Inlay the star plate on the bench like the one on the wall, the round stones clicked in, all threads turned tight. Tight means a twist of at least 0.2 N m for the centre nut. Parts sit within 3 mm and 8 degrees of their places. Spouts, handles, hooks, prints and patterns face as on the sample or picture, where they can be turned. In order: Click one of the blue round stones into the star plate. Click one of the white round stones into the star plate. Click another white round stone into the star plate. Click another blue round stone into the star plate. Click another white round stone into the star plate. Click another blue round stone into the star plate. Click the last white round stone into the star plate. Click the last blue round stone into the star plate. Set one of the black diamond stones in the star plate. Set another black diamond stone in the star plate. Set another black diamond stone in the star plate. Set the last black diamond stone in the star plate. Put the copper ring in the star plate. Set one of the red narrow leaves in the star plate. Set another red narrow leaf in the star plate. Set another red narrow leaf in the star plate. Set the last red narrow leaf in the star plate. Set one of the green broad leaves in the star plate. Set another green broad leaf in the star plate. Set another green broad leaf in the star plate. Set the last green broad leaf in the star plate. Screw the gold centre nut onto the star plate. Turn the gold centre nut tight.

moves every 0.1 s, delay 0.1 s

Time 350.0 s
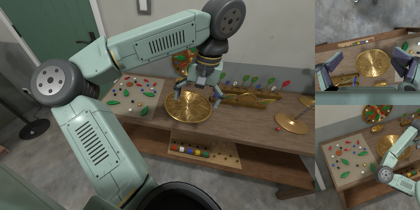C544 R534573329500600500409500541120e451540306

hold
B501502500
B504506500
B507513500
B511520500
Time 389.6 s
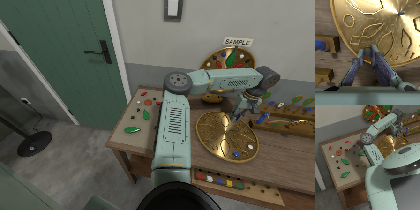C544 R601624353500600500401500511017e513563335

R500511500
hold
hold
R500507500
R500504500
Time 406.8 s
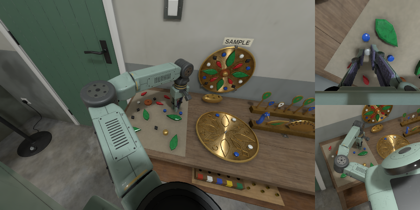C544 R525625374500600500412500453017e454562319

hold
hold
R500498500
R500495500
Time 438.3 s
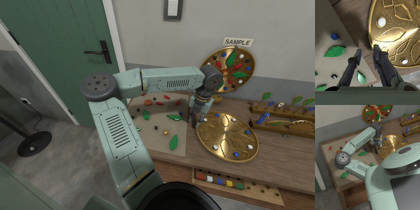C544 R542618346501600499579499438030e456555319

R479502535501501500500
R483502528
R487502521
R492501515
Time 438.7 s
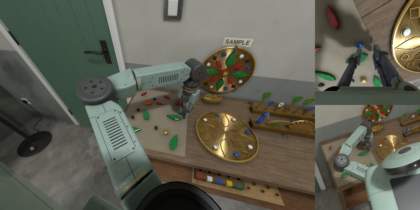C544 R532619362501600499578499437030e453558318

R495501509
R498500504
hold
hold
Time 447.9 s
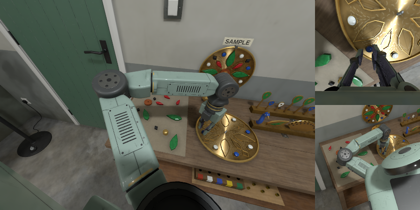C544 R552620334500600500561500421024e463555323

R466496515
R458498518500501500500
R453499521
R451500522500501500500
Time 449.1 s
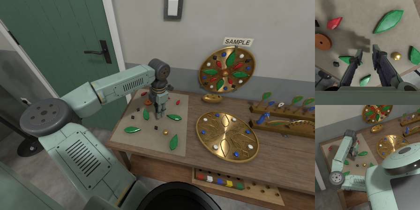C544 R493618360500600499558499419027e431562296

R453501521
R457501519501501501500
R463502517
R470502514
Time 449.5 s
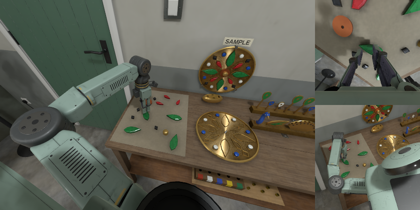C544 R477617369500600500557500418027e430563292

R477502510500501500500
R485501507
R491501504
R496501502
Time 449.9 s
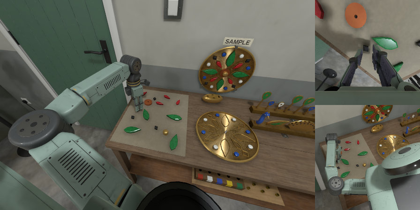C544 R470618372500600499556499417027e429564292

hold
R500500501
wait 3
R500502500
R500505501
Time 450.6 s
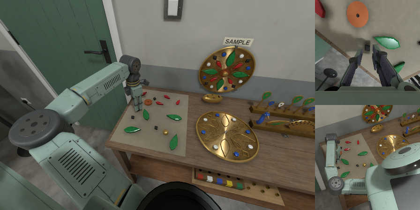C544 R470618372500600500556500417027e429564292

R501508501
R501510501
R501509500
R500507500
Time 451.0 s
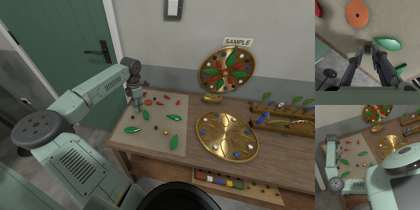C544 R470621373500600500556500417027e429565292

R500505500
hold
R500501500
R500500500500500500482
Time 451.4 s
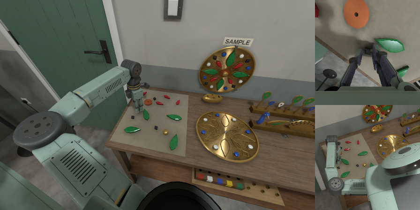C544 R470623373500600500556500417027e429566292

hold
hold
hold
hold
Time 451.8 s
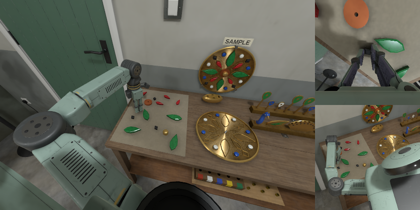C544 R470623373500600500556500417016e429566292

hold
hold
hold
hold
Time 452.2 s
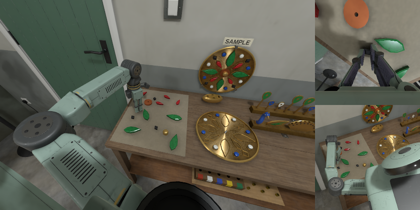C544 R470623373500600500556500417015e429566292

hold
R500498500
R500495500
R500492500
R501490500
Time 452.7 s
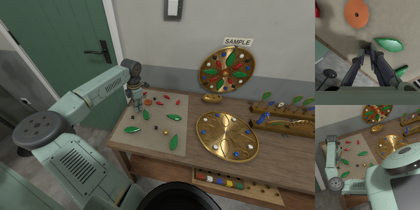C544 R470621373500600500556500417015e429565292

R507488499500499500500
R514488498500498500500
R526490497500495500500
R536494495500493500500
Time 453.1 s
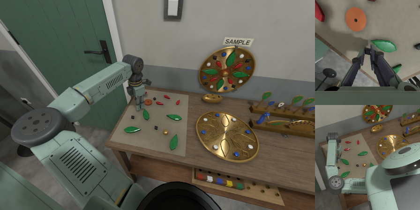C544 R474617372500600500558500419015e430563293

R546497494500491500500
R550498493500490500500
R555499493500489500500
R555500493500490500500
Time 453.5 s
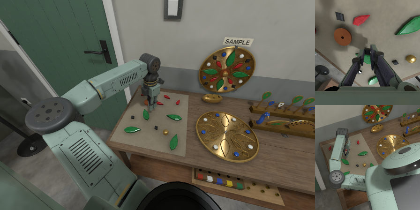C544 R496616369499600500570501428015e437559301

R556500493500489499500
R555500493500489499500
R553500493500489499500
R555500493500489499500
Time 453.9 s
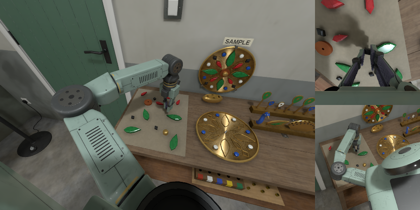C544 R516616366499600500579500439015e444557309

R555500493500489500500
R555500493500490500500e536498525
R554500493500490500500
R554500493500489499500
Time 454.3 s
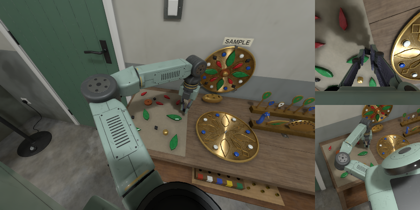C544 R542616363499600499588500453015e463555322

R551500493500490499500
R548501493500491499500
R541502495501492500500
R535503496501493500500
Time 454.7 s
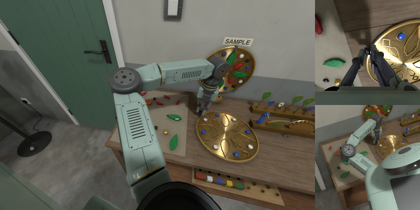C544 R562616360499600499594500466015e478554329

R527503497500494499500
R520503497500496499500
R514503498500497499500
R509503499
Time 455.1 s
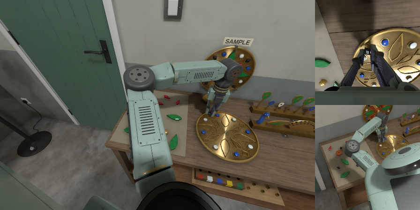C544 R572618359500600500596500472015e486554331

R505502500500499500500
R502501500
hold
hold
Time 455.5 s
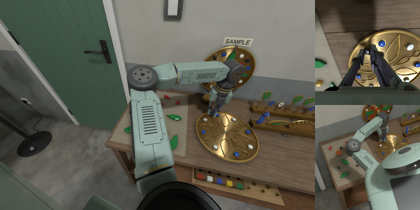C544 R573618359500600500596500473015e487555331

R500500500
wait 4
R500503500
R500506500
R501507500
R501506500
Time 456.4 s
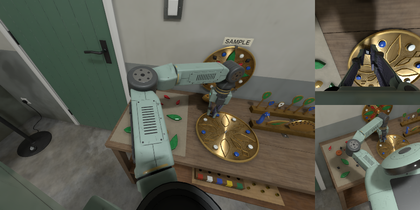C544 R573620359500600500596500473015e487555332

R500505500
R499504500
R499504500
R500504500
